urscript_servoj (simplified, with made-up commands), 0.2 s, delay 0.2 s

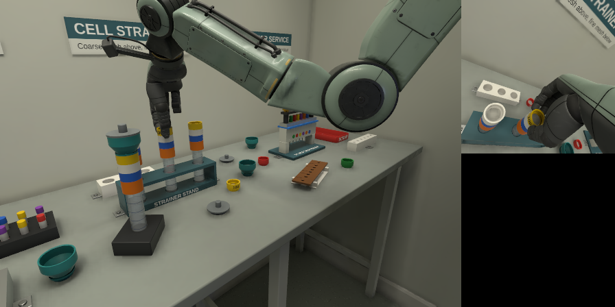R joints -62 24 97 -31 -98 47, 438 482 182, 0 0 -100, 100 9 0, 30, tips 18 31 148, 31 79 150, 8 81 150, -13 52 67. Torso joints 712. Base. Camera -181 452 320, 92 -20 -33, -22 -98 -3
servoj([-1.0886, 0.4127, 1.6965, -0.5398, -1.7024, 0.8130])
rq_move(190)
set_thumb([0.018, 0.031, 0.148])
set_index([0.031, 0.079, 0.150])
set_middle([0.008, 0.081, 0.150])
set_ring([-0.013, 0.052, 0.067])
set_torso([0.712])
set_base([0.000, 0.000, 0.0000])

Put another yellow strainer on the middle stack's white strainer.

servoj([-1.0872, 0.4115, 1.6977, -0.5391, -1.7005, 0.8124])
rq_move(188)
set_thumb([0.018, 0.030, 0.148])
set_index([0.031, 0.080, 0.150])
set_middle([0.008, 0.082, 0.149])
set_ring([-0.013, 0.051, 0.068])
set_base([0.000, 0.000, -0.0004])
